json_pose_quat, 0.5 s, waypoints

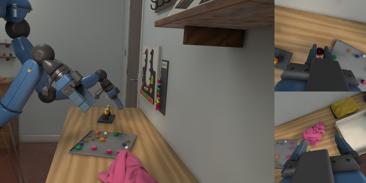R 536 -230 315, 70 0 -71, 0 -100 0, 94. L 588 468 155, 56 10 -82, 18 -98 0, 26. Camera 720 -1113 515, -2 99 -16, 100 3 5
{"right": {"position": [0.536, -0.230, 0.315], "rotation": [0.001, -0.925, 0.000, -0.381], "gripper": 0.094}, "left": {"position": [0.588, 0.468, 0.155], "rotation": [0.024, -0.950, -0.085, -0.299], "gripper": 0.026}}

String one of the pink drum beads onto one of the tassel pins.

{"right": {"position": [0.536, -0.230, 0.316]}, "left": {"position": [0.497, 0.614, 0.236], "rotation": [0.041, -0.945, -0.135, -0.296], "gripper": 0.000}}
